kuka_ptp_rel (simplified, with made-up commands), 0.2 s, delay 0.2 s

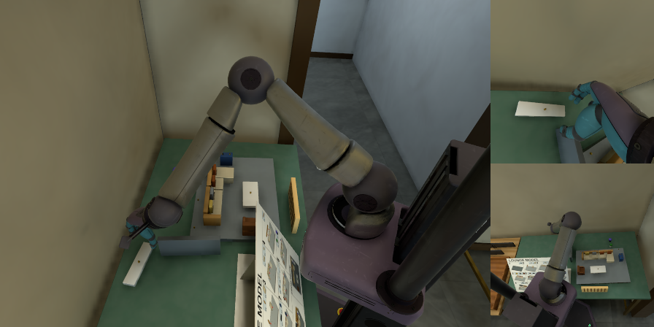R joints -2 59 38 97 76 -48 -66, 575 220 106, 0 -2 -100, 98 -18 0, 56, tips 15 11 124, 24 83 125, 6 82 125, -10 40 66, -22 40 59. Torso joints 795. Base. Camera 112 560 889, 31 -67 -68, -89 -45 4

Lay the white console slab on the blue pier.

PTP_REL {A1 0.19, A2 2.39, A3 -0.95, A4 -1.74, A5 -4.18, A6 5.29, A7 -3.64}
GRIP(56.3)
